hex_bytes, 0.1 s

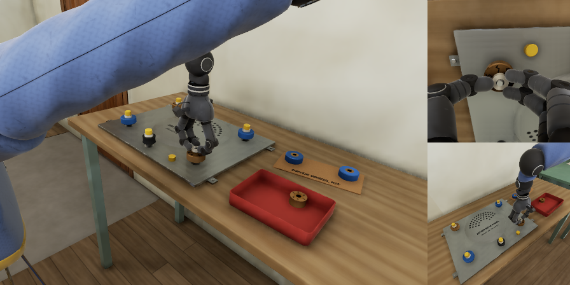R -26 422 791, 1 100 0, -66 0 75, 15, tips 0 -20 157, 15 19 160, -15 18 160. Base. Camera 466, 3 45 89, 100 -6 0

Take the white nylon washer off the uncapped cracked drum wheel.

7F47FF7A3800800800FF6800800800800800800800800800800800800
